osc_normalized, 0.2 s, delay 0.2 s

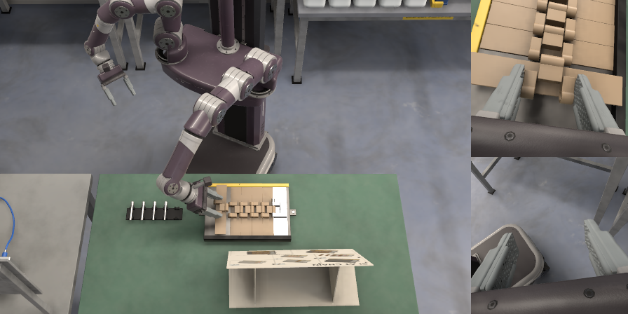R 269 -307 32, 37 67 -64, 88 -48 0, 77. L 547 253 55, -29 61 -74, 91 42 0, 57. Base. Camera 1252 697 1775, -46 -24 -86, -43 90 -2

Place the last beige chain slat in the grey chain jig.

[0.000, 0.000, 0.000, 0.000, 0.000, 0.000, -0.63, 0.003, -0.011, -0.030, 0.000, 0.000, 0.000, 0.05, 0.000, 0.000, 0.000]
